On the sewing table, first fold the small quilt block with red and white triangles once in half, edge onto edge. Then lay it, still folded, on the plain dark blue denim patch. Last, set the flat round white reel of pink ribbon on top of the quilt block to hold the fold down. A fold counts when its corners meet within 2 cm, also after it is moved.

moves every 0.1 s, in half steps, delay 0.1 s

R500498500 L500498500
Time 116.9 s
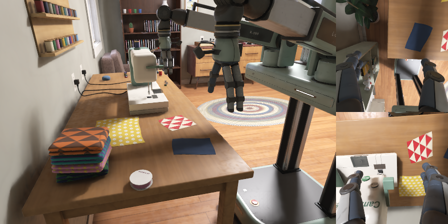C523 R494557511500600500522500402126t500425646i512574647m488574647e518501515 L535551385500600500478500598126t500575645i512426647m488426647e557497397

R500494500 L500492500
R500480500e498482501 L500480500e500482500
R501462502e500464500 L501462502e500464500
R501444502e500448500 L501446502e500448500
R501434502e500438500 L501434502e500438500
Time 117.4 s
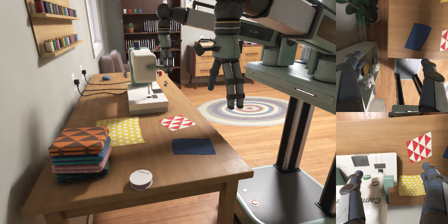C523 R494553511500600500522500402126t500425646i512574647m488574647e518496515 L535547386500600500478500598126t500575645i512426647m488426647e557492397

R500440500e500442500 L500438500e500440500
R500446500e500448500 L500444500e500446500
R500452500e500452500 L500452500e500454500
R500452500e500454500 L500454500e500454500
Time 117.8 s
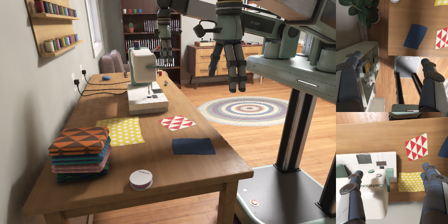C523 R494544511500600500522500402126t500425646i512574647m488574647e518489515 L535538386500600500478500598126t500575645i512426647m488426647e557484397

R500458500e500458500 L500460500e500460500
Re500472500 L500474500e500474500
hold
hold
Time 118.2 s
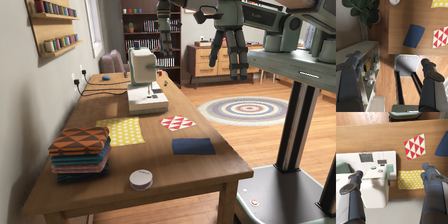C523 R494537511500600500522500402126t500425646i512574647m488574647e518481515 L535532385500600500478500598126t500575645i512426647m488426647e556477397

hold
hold
R502492503 L496500521500510500500t500496500i500505500m500505500
R504488505 L488504543500522500500t500488500i500512500m500512500
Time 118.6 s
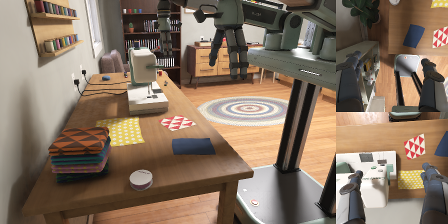C523 R494537511500600500522500402126t500425646i512574647m488574647e518481515 L535532386500600500478500598126t500575645i512426647m488426647e557477397

R505484509 L480510569500530500500t500488500i500512500m500512500
R507484512 L474516584500532500500t500490500i500511500m500511500
R507482515 L469524597500532500500t500493500i500511500m500511500
R508480514 L467532604498532501500t500494500i500511500m500511500
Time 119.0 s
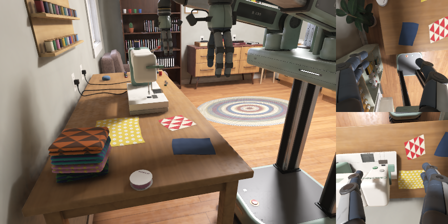C523 R495535512500600500522500402126t500425646i512574647m488574647e519480516 L532534397500600500495500600104t500561646i512441647m488441647e554478405

R508478514 L467538607498532501500t500495500i500511500m500511500
R508478514 L467544607500532500500t500494500i500511500m500511500
R508478514 L468548606501532502500t500493500i500511500m500511500
R505480514 L469554603501532502500t500492500i500504500m500504500
